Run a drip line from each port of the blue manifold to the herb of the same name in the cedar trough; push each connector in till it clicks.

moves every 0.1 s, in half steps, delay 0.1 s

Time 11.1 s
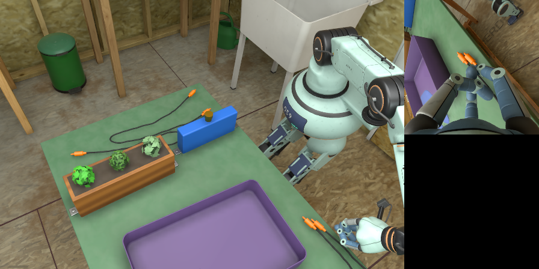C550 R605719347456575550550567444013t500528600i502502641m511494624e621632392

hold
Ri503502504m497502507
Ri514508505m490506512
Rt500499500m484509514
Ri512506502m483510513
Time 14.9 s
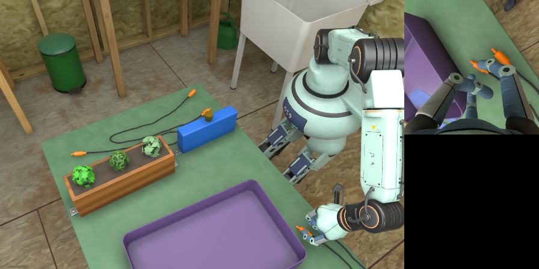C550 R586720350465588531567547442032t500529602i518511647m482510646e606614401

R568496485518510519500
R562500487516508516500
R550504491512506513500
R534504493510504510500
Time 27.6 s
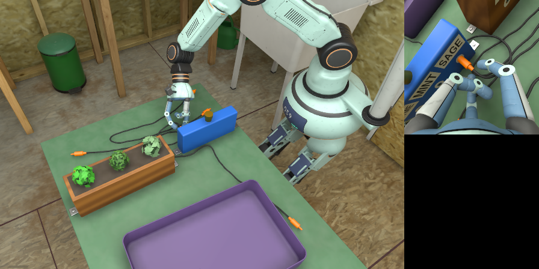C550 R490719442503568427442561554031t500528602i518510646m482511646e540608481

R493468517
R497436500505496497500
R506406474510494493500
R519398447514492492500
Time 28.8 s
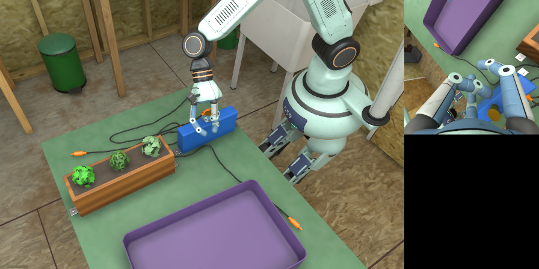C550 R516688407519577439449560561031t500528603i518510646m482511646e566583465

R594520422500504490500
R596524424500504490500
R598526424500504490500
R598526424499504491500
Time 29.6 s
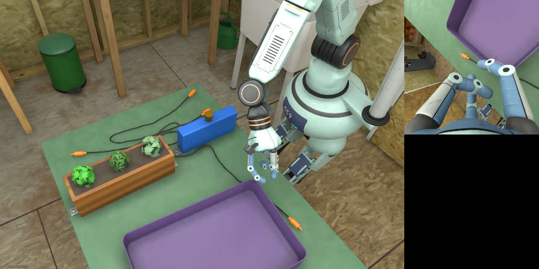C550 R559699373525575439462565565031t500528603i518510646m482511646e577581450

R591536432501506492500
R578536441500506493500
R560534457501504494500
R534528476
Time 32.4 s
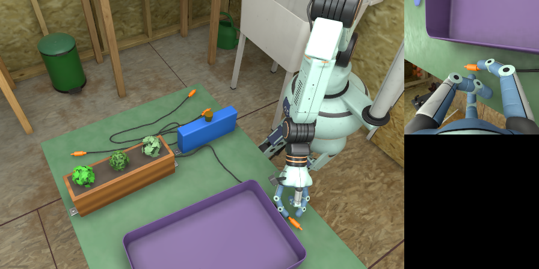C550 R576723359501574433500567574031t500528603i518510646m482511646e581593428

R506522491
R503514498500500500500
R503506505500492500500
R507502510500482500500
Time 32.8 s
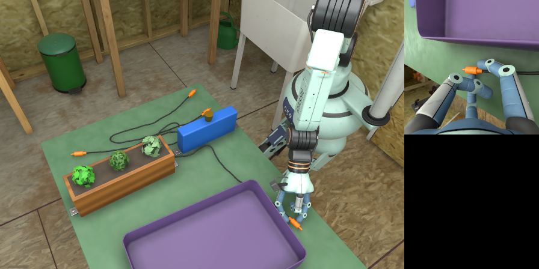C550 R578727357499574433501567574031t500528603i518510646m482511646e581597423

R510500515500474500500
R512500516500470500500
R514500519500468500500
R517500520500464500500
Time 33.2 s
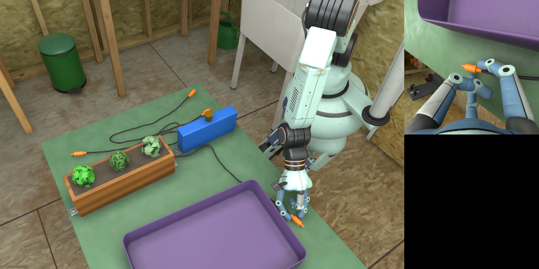C550 R580727360510574434489567573031t500528603i518510647m482511646e578597425

R514500519500464500500
R514500519500464500500
R513500518502468499500
R512500516500472497500
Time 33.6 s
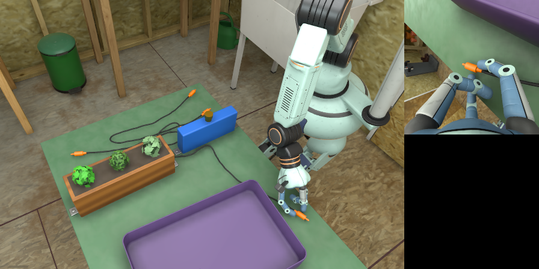C550 R584727365528574440468567567031t500528603i518510647m482511646e575597427

R509500513499478498500
R509500509500484500500
R505502504500490500500
hold
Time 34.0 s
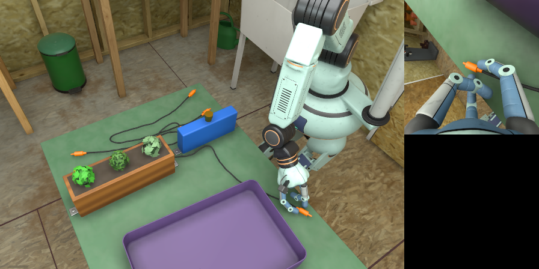C550 R586727367537574444459567562031t500528603i518510647m482511646e573598428

R500500500
hold
hold
R496496501500492500500
R490492503500484500500
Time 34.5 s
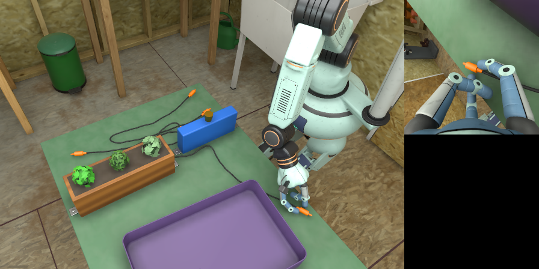C550 R586727367538574445458567561031t500528603i518510647m482511646e573598428

R486488505500476500500
R485484506500472500500
R485484506502470499500
R483486507502470499500
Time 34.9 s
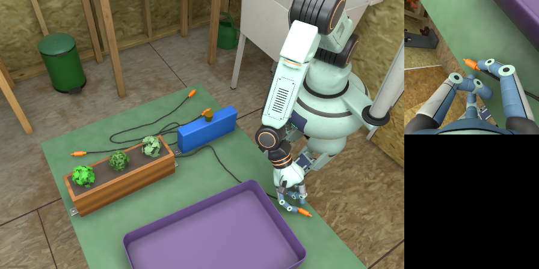C550 R584724369546574451448567553031t500528603i518510647m482511646e571598429

R483486507500472500500
R486486508501474502500
R487486507501484502500
R487488507500494500500
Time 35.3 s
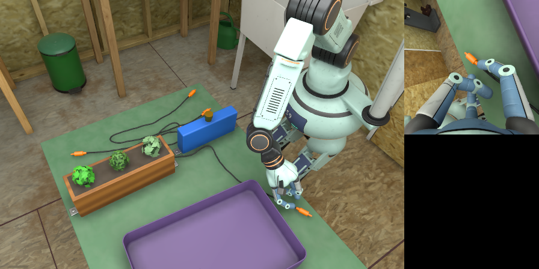C550 R581721370555575463438567542031t500528603i518510647m482511646e569599430

R491492504
hold
hold
hold
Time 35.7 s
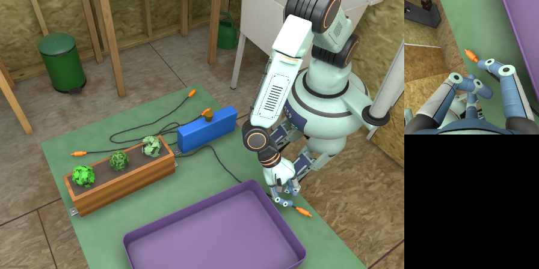C550 R579719371556575465437567540031t500528603i518510647m482511646e569598431

R506508495
R511516492
R512522489
R512524489500498500500
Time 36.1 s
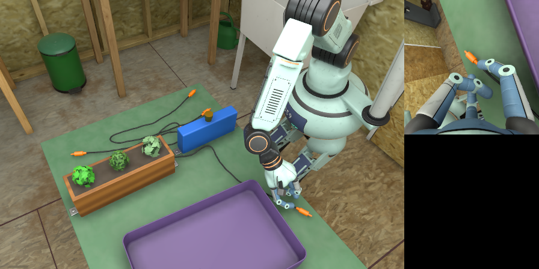C550 R580722370556575465437567540031t500528603i518510647m482511646e569600429

R515526490
R513526491
R509520491
R505512497
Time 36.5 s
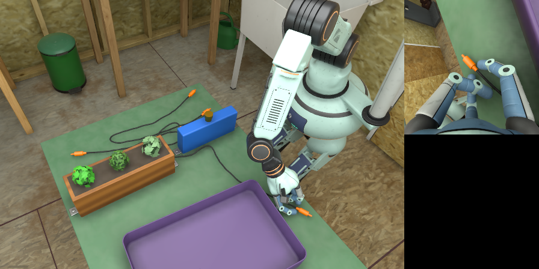C550 R583727368557575465437567539031t500528603i518510647m482511646e568604426

R502506499i501502501
Ri502504502m499504502
R502504499i503507503m498506503
Ri505509504m497508504
Ri491499501m510499501
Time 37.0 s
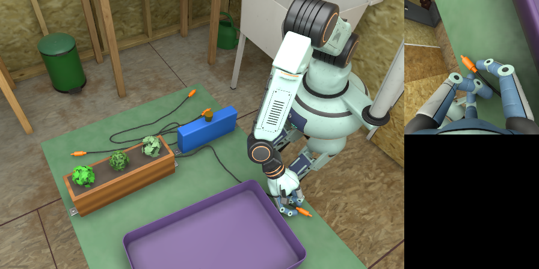C550 R583728368557575465437567539028t500528603i517508646m483508646e568604425

Ri481491489m519491489
hold
Ri487493490m513493490
Ri488499494m512499494
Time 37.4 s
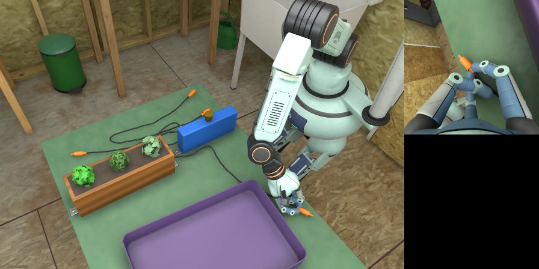C550 R583729368557575465437567539016t500528603i509502642m491502642e568605424

Ri489501495
hold
Rt500500499
Rt500500498
hold
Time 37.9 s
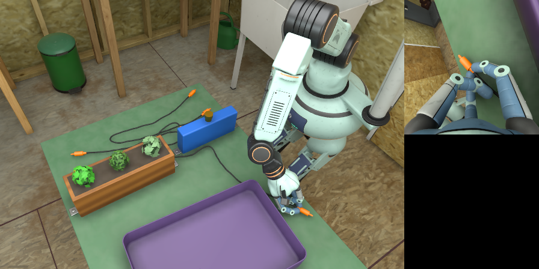C550 R583728368557575465437567539016t500528602i510503642m491503643e568605424

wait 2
R504482502
R501464509500502500500
R483448534500508500500
R460442561503514500500
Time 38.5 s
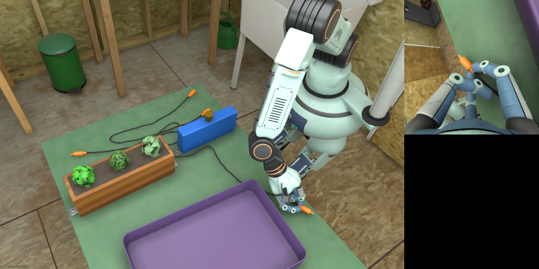C550 R584725368556575465437567540016t500528601i510503642m491503643e570602427

R438452579506520501500
R424468586506524501500
R415478583504526502500
R409484575504526502500
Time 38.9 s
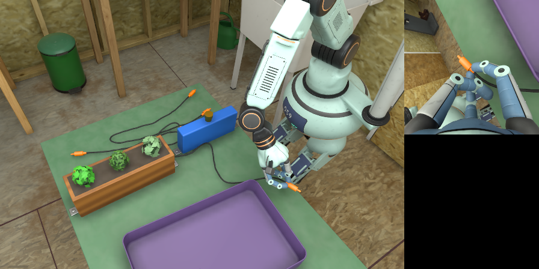C550 R574715382551576460442565549016t500528601i510503642m491503643e569591441

R401488564504528502500
R391488551504528502500
R386486537504530502500
R383484525502530503500
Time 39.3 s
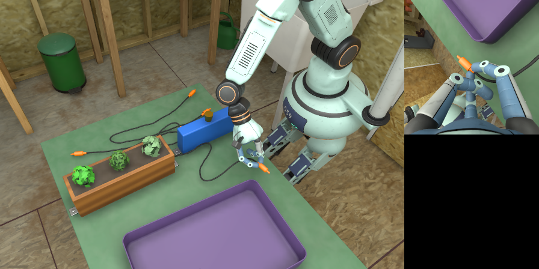C550 R550711398540577451454563562016t500528601i510503642m491503643e564589452

R383484515501528504500
R381482512498528504500
R381482512498530504500
R384482514498528504500
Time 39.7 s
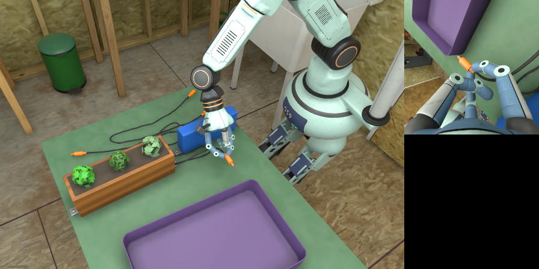C550 R523707403527578444468562571016t500528601i510503642m491503643e558592458

R385478521496526505500
R388474533495524503500
R401468554495518503500
R414468572496510505500
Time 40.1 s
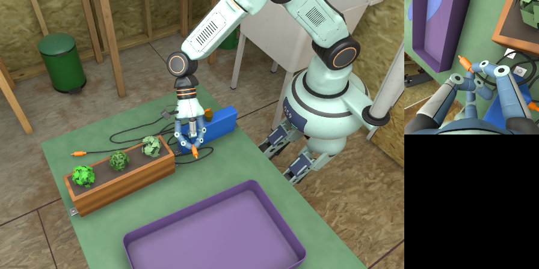C550 R498702408513577438481564575016t500528601i510503642m491503643e552596462

R423484588496498508500
R432510593495490511500
R442538594494484512500
R448560589492478513500
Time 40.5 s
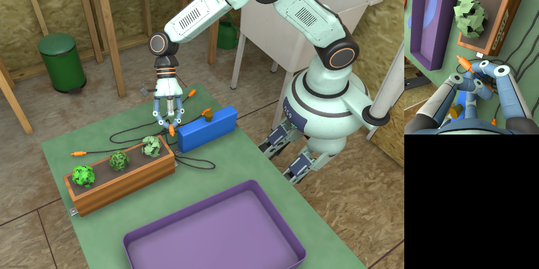C550 R480699426509576435477565573016t500528601i510503642m491503643e545602471

R442570574490476517500
R430568553488474521500
R416550513488476524500
R412532477487478527500
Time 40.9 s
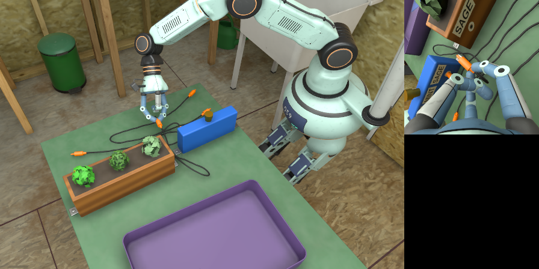C550 R467712442512572432457566562016t500528601i510503642m491503643e533621480

R431522451490482524500
R456516443491490519500
R482510454494496512500
R501508470
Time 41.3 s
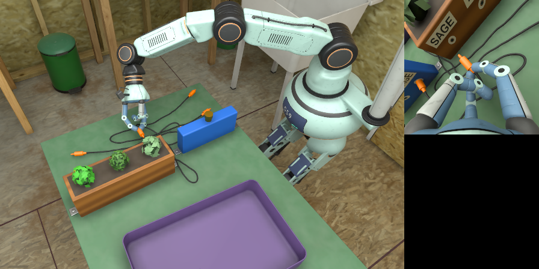C550 R453718436511569429440562551016t500528601i510503642m491503643e526642479

R505504487
hold
hold
hold
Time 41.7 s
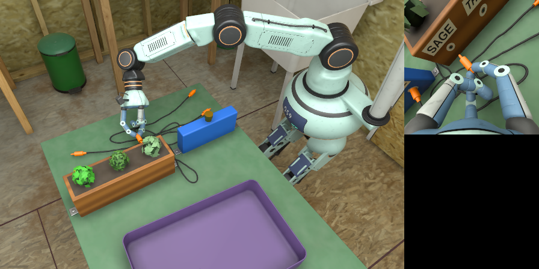C550 R452719430509568427437561549016t500528601i510503642m491503643e526642477

R506500491
R512500482503498500500
R515498477504498502500
R517498476504498502500
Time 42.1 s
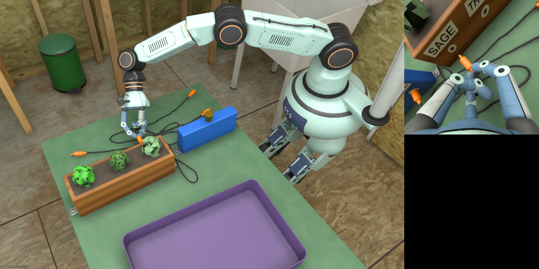C550 R454719428510569428437560549016t500528601i510503642m491503643e527640476

R513498481
R509500486
R504500492
hold
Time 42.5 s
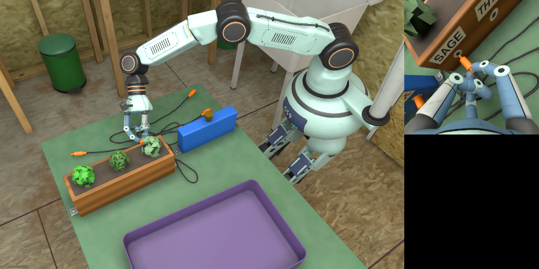C550 R456719425509570429436559550016t500528601i510503642m491503643e528636473

hold
hold
R500502500496500498500
R502502499493500497500
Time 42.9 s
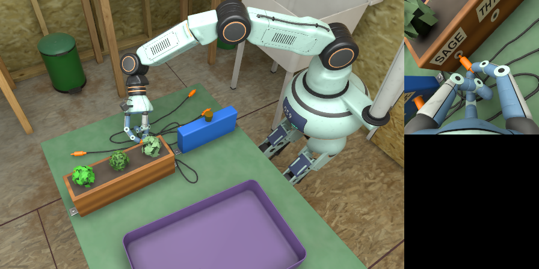C550 R457719424509570429436559550016t500528601i510503642m491503643e528636473

R504502495496500498500
R506498491
R509496489
R511496487
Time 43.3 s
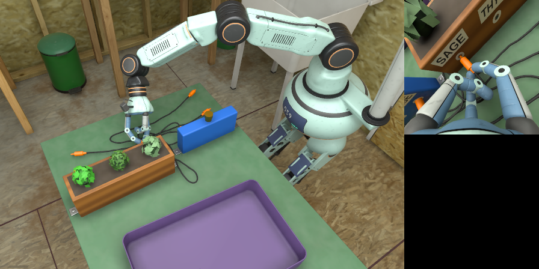C550 R457719423510568427437561548016t500528601i510503643m491503643e528636473

R511498485
R512498482
R515496480
R516494478
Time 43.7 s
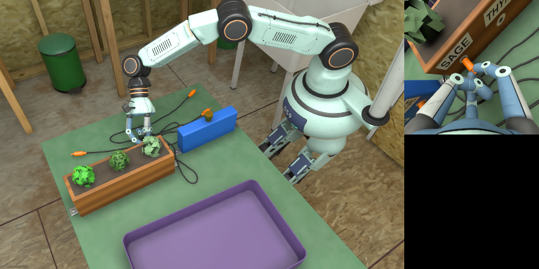C550 R459718421510568427437561548018t500528601i510507643m491506643e528634472

R516496478
R518496477i489493493m512493493
R515498477
Rt500500501i488490493
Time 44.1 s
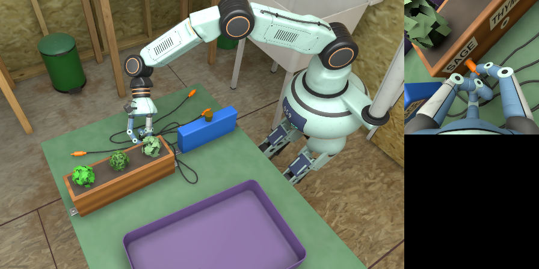C550 R461717419509568428437560549023t500528601i510512644m491512644e530630470

hold
Rt500500501
R512502482t500500501
R506506488
R500510493
R494512499
